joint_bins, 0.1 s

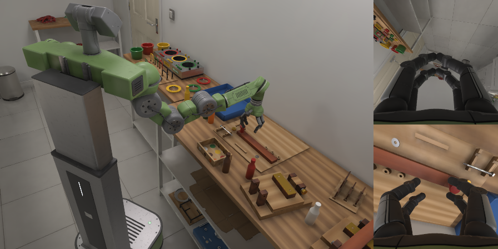R joints 39 41 53 10 48 -131 -71, 536 -562 105, 0 0 -100, 18 98 0, 54, tips 18 -38 146, 18 32 146, -18 31 146, -18 -31 146. L joints 65 -24 88 84 77 -137 -27, 358 549 263, 61 35 -71, -74 57 -35, 0, tips 18 7 146, 18 -6 146, -18 -6 146, -18 7 146. Torso joints 659. Base. Camera -672 -759 961, 72 35 -59, 46 -89 4

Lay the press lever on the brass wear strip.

129 128 130 123 124 132 149 71 128 138 126 128 113 124 128 113 125 128 143 124 128 128 128 128 128 128 128 0 128 128 128 128 128 128 128 128 128 128 128 128 128 128 128 128
